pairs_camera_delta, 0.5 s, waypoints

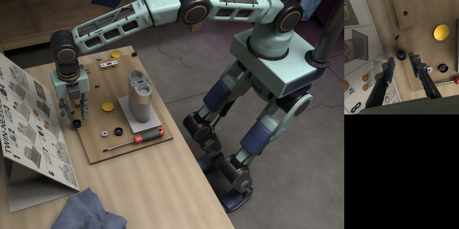R -304 2 1247, -9 64 77, 91 -27 32, 40. Camera 1851, 9 -63 -77

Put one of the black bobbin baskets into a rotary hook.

position x=-2 y=+12 z=+16 rotation rx=-0.1 ry=-0.1 rz=+0.1
